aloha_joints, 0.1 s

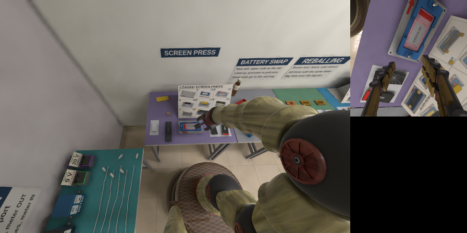R joints 5 -21 39 129 2 13 59, 418 -30 788, 36 -2 -93, 85 42 32, 61. Torso joints 27. Camera 40 186 1505, 53 -4 -85, -8 -100 0
[0.085, -0.370, 0.674, 2.250, 0.035, 0.220, 1.023, 0.47, 0.027]

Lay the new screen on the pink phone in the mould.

[0.214, -0.374, 0.673, 2.262, 0.024, 0.198, 0.583, 0.47, 0.027]
